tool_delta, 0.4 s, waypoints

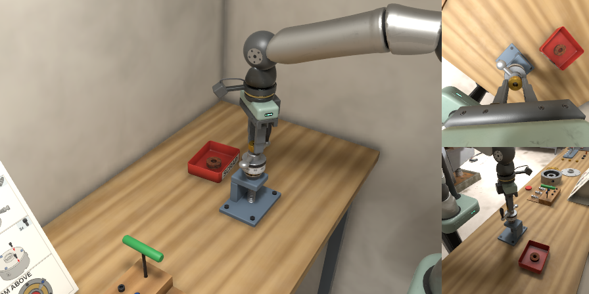R 90 566 856, 0 100 0, -30 0 95, 29. Camera 747, 1 56 83, 100 -2 0

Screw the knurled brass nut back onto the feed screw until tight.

R501500501500500606471
